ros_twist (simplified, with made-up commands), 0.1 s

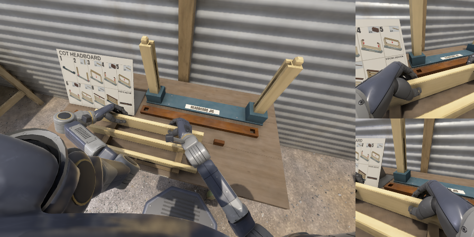R 418 134 785, 17 62 -77, 98 0 22, 15, tips 15 31 125, 21 62 126, 4 60 126, -12 59 122, -28 61 109. L 418 376 783, 17 -61 -77, -98 0 -21, 15, tips 16 -31 125, 21 -61 126, 4 -60 126, -13 -60 121, -27 -61 109. Base. Camera 100 19 1379, 53 14 -83, 25 -97 0

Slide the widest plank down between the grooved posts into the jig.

right_twist: {linear: {x: 0.000, y: 0.000, z: 0.000}, angular: {x: 0.00, y: 0.00, z: 0.00}}
right_gripper: {position: 0.000}
right_thumb: {thumb_x: 0.012, thumb_y: 0.198, thumb_z: -0.065}
right_index: {index_x: -0.009, index_y: -0.114, index_z: -0.035}
right_middle: {middle_x: -0.001, middle_y: -0.053, middle_z: -0.024}
right_ring: {ring_x: 0.000, ring_y: 0.000, ring_z: 0.000}
right_little: {little_x: 0.000, little_y: 0.000, little_z: 0.000}
left_twist: {linear: {x: 0.000, y: 0.000, z: 0.000}, angular: {x: 0.00, y: 0.00, z: 0.00}}
left_gripper: {position: 0.000}
left_thumb: {thumb_x: 0.023, thumb_y: -0.172, thumb_z: -0.120}
left_index: {index_x: 0.001, index_y: 0.095, index_z: -0.047}
left_middle: {middle_x: 0.000, middle_y: 0.053, middle_z: -0.020}
left_ring: {ring_x: 0.000, ring_y: 0.000, ring_z: 0.000}
left_little: {little_x: 0.000, little_y: 0.000, little_z: 0.000}
cmd_vel: {linear: {x: 0.000, y: 0.000}, angular: {z: 0.00}}
